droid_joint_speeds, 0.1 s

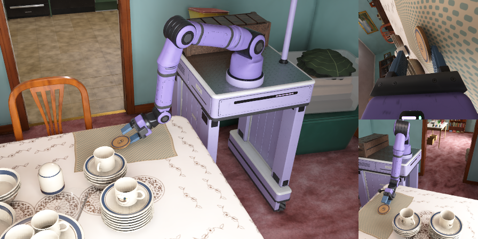R joints 68 65 -10 115 13 -59 -79, 342 -710 45, 0 -88 -47, 0 47 -88, 55. Camera 1862 -991 1133, -79 28 -55, 32 95 2

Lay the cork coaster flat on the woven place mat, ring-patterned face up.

[0.06, -0.06, 0.13, 0.23, 0.03, -0.20, -0.09, 0.41]
